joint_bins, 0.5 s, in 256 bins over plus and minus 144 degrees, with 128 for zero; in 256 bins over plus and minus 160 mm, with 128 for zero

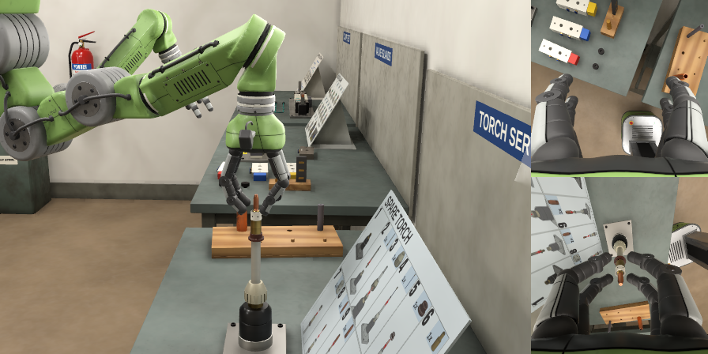R joints 41 18 85 11 115 153 -79, 460 -525 1057, 0 0 -100, -90 44 0, 21, tips 18 -18 147, 18 19 147, -18 18 147, -18 -18 146. L joints 13 -22 94 64 60 -140 134, 535 273 1096, 46 0 -89, 0 -100 0, 126, tips 18 74 147, 18 -74 147, -18 -74 147, -18 74 147. Torso joints 715. Base. Camera 177 -1447 1363, 30 92 -26, 95 -31 1

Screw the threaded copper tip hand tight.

127 131 124 127 129 127 78 42 128 128 128 128 128 128 128 128 128 128 128 128 128 128 128 128 128 128 128 255 128 128 128 128 128 128 128 128 128 128 128 128 128 128 128 128
